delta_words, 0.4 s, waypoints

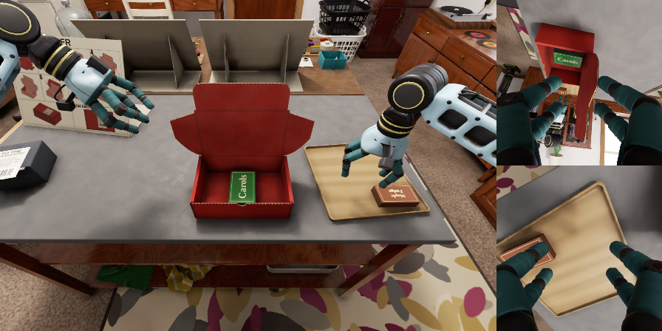R 282 420 346, -1 100 0, -92 -1 38, 68, tips 18 -42 131, 19 42 131, -19 42 131, -19 -42 131. L -235 296 404, 65 76 0, -13 11 99, 40, tips 19 28 131, 19 -28 131, -19 -28 131, -19 28 131. Base. Head 0 49. Camera 1312, 0 75 66, 100 0 0

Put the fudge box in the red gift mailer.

R right 64 down 18 near 3 cw 36 open 1t500500500i500500500m500500500r500500500 L right 0t500499500i500500500m500500500r500500500 B500500500
